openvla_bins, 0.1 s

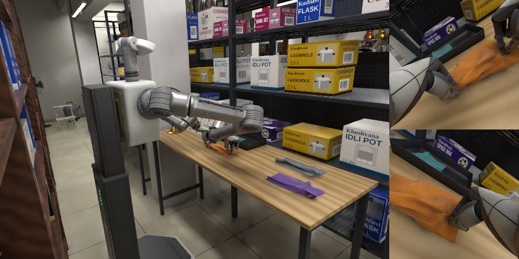R 224 143 1537, 1 93 37, 84 -21 51, 0, tips 17 41 134, 18 57 136, 7 47 71, -11 45 62. L 92 104 1664, 13 97 20, -84 21 -50, 0, tips 17 -42 135, 18 -57 136, 7 -47 76, -11 -43 67. Base. Camera 597, -6 -96 -28

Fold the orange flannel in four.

128 127 128 128 128 128 0 128 128 128 128 128 128 128 129 128 128 128 128 128 126 127 128 128 128 1 128 128 128 128 128 128 128 128 127 128 128 127 128 128 128
